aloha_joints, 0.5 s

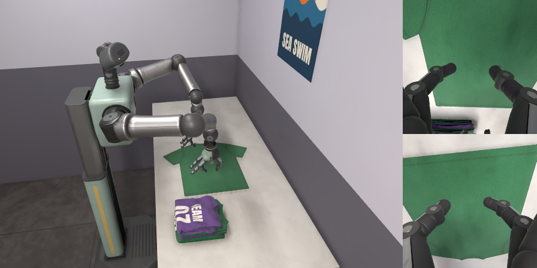R joints 104 28 -122 106 -60 5 -14, 505 -136 928, 1 5 -100, -100 1 -1, 46, tips 0 -37 145, 23 103 129, 0 27 147, -23 102 129. L joints 104 24 -118 110 -63 4 -8, 476 96 938, 1 -4 -100, 100 -1 1, 46, tips 0 37 145, 23 -103 129, 0 -27 146, -23 -102 129. Torso joints 787. Base. Camera 278 -1333 1939, 12 83 -54, 99 -16 -1
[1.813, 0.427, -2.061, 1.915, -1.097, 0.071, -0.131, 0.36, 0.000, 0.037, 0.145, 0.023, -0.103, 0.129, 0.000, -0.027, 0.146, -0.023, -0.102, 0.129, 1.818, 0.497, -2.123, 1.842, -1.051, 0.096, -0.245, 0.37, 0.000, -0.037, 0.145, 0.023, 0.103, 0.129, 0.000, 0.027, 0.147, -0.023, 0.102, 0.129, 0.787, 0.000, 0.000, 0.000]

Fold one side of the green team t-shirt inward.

[1.792, 0.528, -2.106, 2.110, -1.082, -0.059, -0.066, 0.30, 0.000, 0.029, 0.145, 0.023, -0.103, 0.130, 0.000, -0.026, 0.147, -0.023, -0.103, 0.129, 1.807, 0.500, -2.169, 1.950, -1.044, 0.015, -0.164, 0.30, 0.000, -0.029, 0.145, 0.023, 0.103, 0.128, 0.000, 0.026, 0.147, -0.023, 0.103, 0.129, 0.787, 0.000, 0.000, 0.000]
